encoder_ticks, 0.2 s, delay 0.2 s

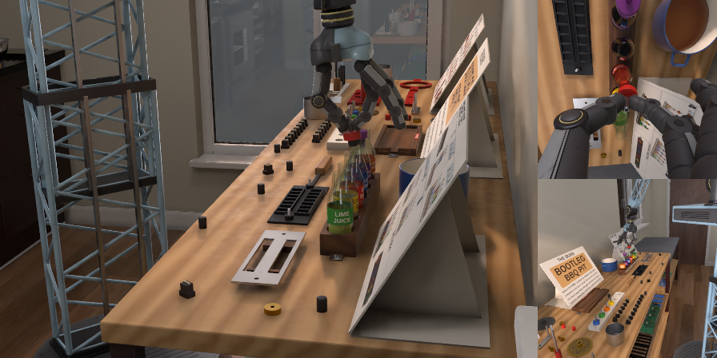R joints -7 58 8 90 -5 27 -29, 793 178 209, 8 9 -99, 72 68 12, 1, tips 0 -14 176, 30 94 176, 0 10 177, -30 94 176. Torso joints 863. Base. Camera 1930 -724 546, -81 51 -30, 54 84 -3
1970,2711,2134,3071,1993,2354,1721,1,0,-14,176,30,94,176,0,10,177,-30,94,176,863,0,0,2048

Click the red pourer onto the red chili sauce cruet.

1918,2734,2090,3014,1980,2441,1759,0,0,18,157,30,94,176,0,-31,150,-30,94,176,863,0,0,2048
